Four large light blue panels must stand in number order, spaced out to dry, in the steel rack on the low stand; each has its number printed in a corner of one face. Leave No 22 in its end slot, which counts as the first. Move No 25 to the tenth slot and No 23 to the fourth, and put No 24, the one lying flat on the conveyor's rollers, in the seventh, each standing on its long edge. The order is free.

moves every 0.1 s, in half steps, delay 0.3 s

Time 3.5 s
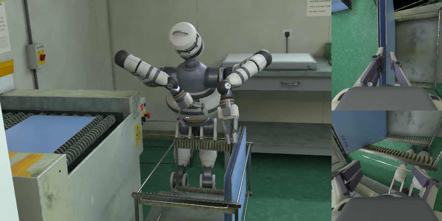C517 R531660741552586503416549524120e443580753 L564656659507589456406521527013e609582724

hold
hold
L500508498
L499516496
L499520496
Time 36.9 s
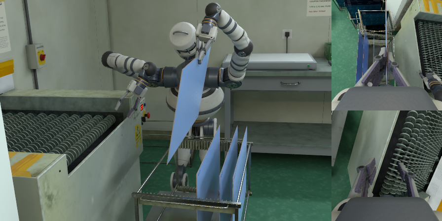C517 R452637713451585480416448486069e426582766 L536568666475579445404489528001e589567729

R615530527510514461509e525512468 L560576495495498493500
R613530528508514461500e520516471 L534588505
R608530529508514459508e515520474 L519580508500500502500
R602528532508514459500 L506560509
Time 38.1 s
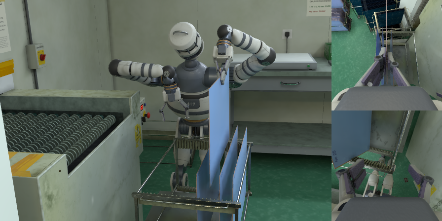C517 R509653730518598500402518509112e435592752 L552591665483577438404501527001e615579728

R579526534508514461500
R566520529507510467503
R549514522505508474500
R526508513503504486500
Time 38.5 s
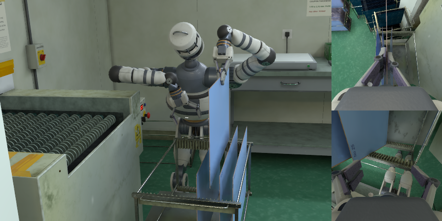C517 R527659738544590503412543521120e435600749 L552592665483577439404501527001e615579728

hold
hold
R500500500500500498500
hold
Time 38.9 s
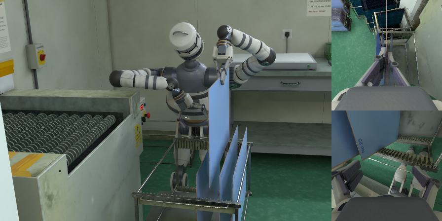C517 R531661740551586503416549523120e435603749 L552591665483577438404501527001e615579728

L500496502498502502500
L500498502
L500502502500502502500
L499506504
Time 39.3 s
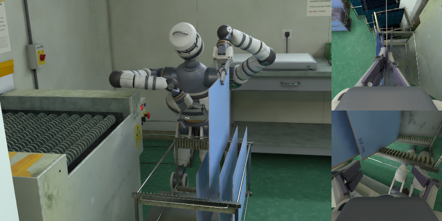C517 R531661740552585503417550523120e435604749 L552591665483576438404500527001e615580728

L500510502
L500514502
L500516502
L501516504
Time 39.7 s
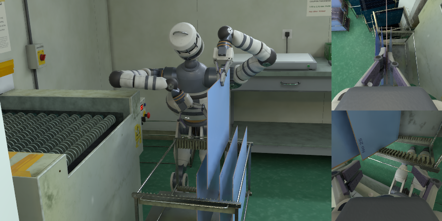C517 R531661740552585503417550523120e435604749 L552594665482576438404500528001e616581728

L501512506
L504510513
L505506517
L505506517
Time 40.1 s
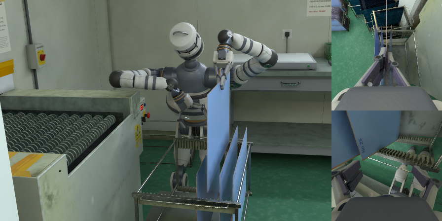C517 R531661740552585503417550523120e435604749 L552597665482576438404500528001e617582728

L502506511
L500512502502500498500
L499514496507500497500
L498518491
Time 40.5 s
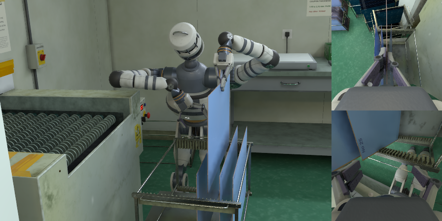C517 R531661740552585503417550523120e435604749 L553599668482576438404500528001e620583729

L496518487506500499500
L495518485506500499500
L494512487
hold
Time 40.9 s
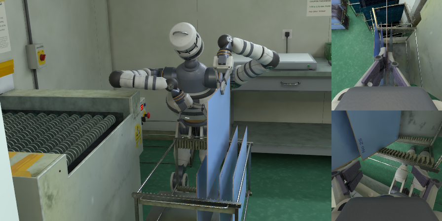C517 R531661740552585503417550523120e435604749 L552603666482578440404500528001e619584727

L500496500
hold
hold
L500512500
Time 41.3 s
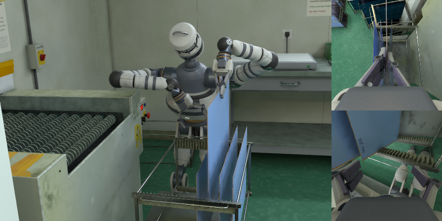C517 R531661740552585503417550523120e435604749 L552606664483579442404499528001e617585726

L498530498500500500500
L499560496502500498500
L499578494e511538488
L500598498
L502604500
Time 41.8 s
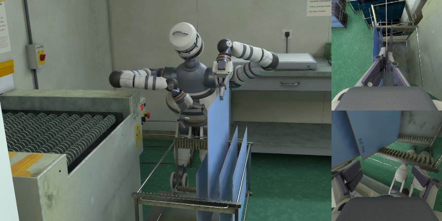C517 R531661740552585503417550523120e435604749 L551612663483579441404499527001e619587726

L500606502
L500606502
Re500500500 L500604502e506544491
L501606504
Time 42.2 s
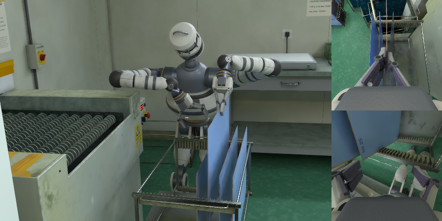C517 R531661740552585503417550523120e435604749 L551630662483579441404500527002e622596724

L501598504
L501588504
L502566502
L502548502
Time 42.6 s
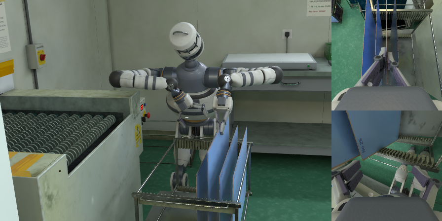C517 R531661740552585503417550523120e435604749 L551651662483579441404499528002e623605723

L502532502
L501526504
L501514504
hold
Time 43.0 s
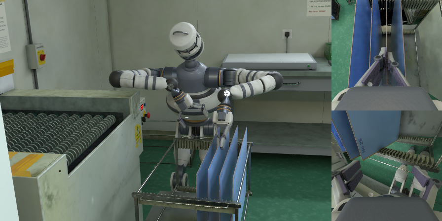C517 R531661740552585503417550523120e435604749 L551665662483579441404499528001e623609722

hold
L501502504502500498518
hold
hold
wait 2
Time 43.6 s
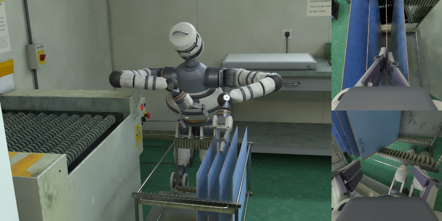C517 R531661740552585503417550523120e435604749 L551668662483579442404500528001e622610721

hold
R496494499 L500490498
R486482497 L500472498e504496503
R477470493 L502446500
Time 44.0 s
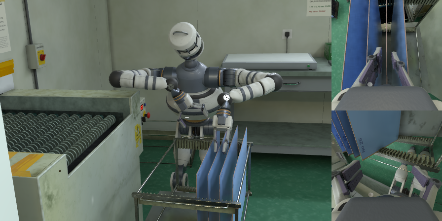C517 R531661740552585503417550523120e435604749 L551668662483580442404500528024e622610721

R471464492e478494520 L503422505500500500503
R469462492 L511410518500500500520
R469460494 L523406539
R471460492 L532412553500500500538
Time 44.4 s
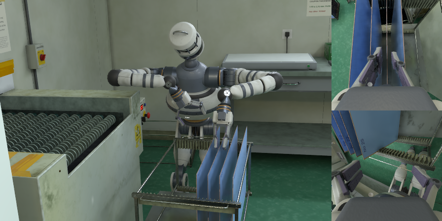C517 R527656739552585503417550523120e432602752 L552659663483580442404500528024e623607722

R475466493 L537424560
R483476495 L534440554502500498521
L526458542
L515474525
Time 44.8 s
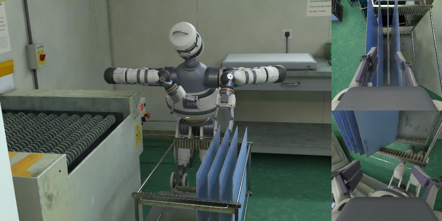C517 R521648737552585503417550523120e427600756 L558640673483579442404499528065e630600729

L506490511
hold
hold
hold
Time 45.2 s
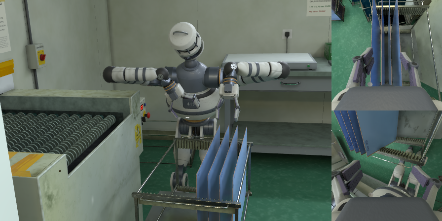C517 R521647737552585503417550523120e427600757 L561635678483580443404500528070e634598733

hold
hold
L500500498
hold
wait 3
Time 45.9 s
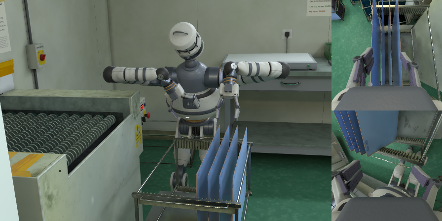C517 R521647737552585503417550523120e427599757 L561635677483580443404500528070e634598733

hold
hold
hold
hold
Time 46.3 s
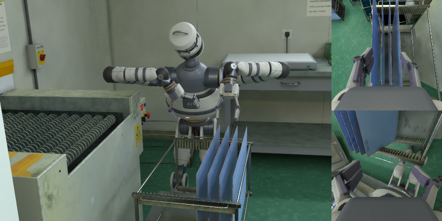C517 R521647737552585503417550523120e427599757 L561635677483580443404500528070e634598733

hold
hold
hold
hold
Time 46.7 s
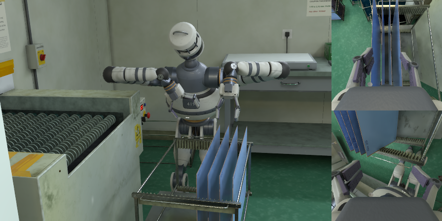C517 R521647737552585503417550523120e427599757 L561635678483580443404500528070e634598733

done
